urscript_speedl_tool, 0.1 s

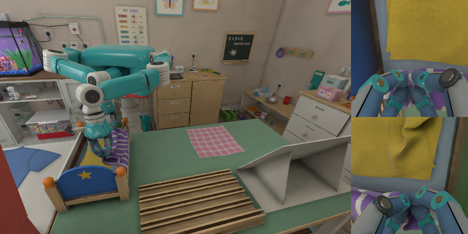R -286 409 597, 8 98 -15, 54 9 84, 0, tips 0 -3 123, 7 0 122, 0 11 123, -11 0 119. L -248 406 435, 8 98 -16, -84 15 53, 7, tips 0 12 121, 8 0 123, 0 -9 123, -8 0 123. Base. Camera 546, 1 50 87, 100 -3 0

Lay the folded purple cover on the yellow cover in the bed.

speedl(in_tool([0.049, -0.043, 0.038, 0.17, 0.15, -0.05]), a=5) # right
rq_move(255) # right
set_thumb([0.000, 0.000, 0.000]) # right
set_index([0.000, 0.000, 0.000]) # right
set_middle([0.000, 0.000, 0.000]) # right
set_ring([0.000, 0.000, 0.000]) # right
speedl(in_tool([0.041, 0.052, 0.036, -0.12, 0.23, -0.01]), a=5) # left
rq_move(255) # left
set_thumb([0.000, 0.000, 0.000]) # left
set_index([0.000, 0.000, 0.000]) # left
set_middle([0.000, 0.000, 0.000]) # left
set_ring([0.000, 0.000, 0.000]) # left
set_base([0.000, 0.000, 0.00])
